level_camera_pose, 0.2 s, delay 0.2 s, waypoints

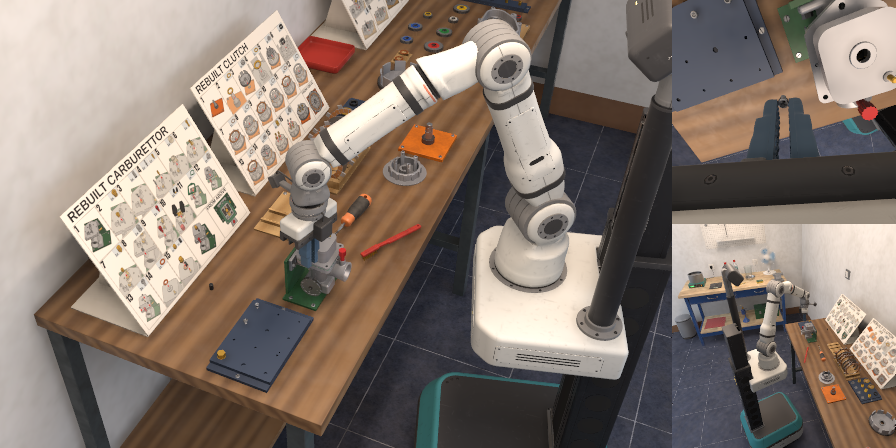R -48 1105 1166, -1 100 0, 64 1 77, 8. Base. Camera 2119, 0 66 75, 100 0 0
R488776542499600500564501577008 B500500500

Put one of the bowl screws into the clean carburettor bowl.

R497777547500600500566500575006
